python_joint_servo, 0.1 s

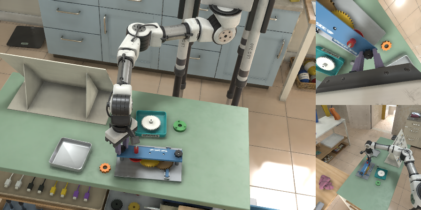R joints 63 94 -92 75 94 -89 131, 792 -267 940, 0 0 -100, 87 -48 0, 26. Torso joints 665. Base. Camera 1568 -28 2008, -69 -11 -72, -21 98 6
arm.servo_j([1.106, 1.638, -1.610, 1.313, 1.643, -1.551, 2.281])
arm.gripper.move(0.026)
torso.move(0.665)
base.move(0.000, 0.000, 0.000)

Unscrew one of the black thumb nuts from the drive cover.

arm.servo_j([1.108, 1.625, -1.597, 1.315, 1.627, -1.558, 1.749])
arm.gripper.move(0.000)
torso.move(0.666)
